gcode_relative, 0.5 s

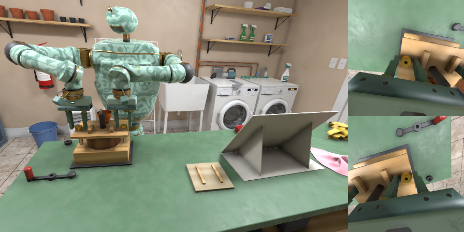R 497 -171 156, 0 -1 -100, -3 -100 1, 40. L 495 5 158, 0 0 -100, -4 -100 0, 40. Base. Camera 1195 81 493, -90 18 -39, 17 98 6

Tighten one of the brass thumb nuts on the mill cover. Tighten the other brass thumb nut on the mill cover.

T1 G91 G1 X0.0 Y-0.4 Z-0.2 A0.5 B0.3 C59.4 S39.6
T2 G91 G1 X-0.4 Y0.4 Z-1.1 A-0.4 B0.3 C59.6 S40.0
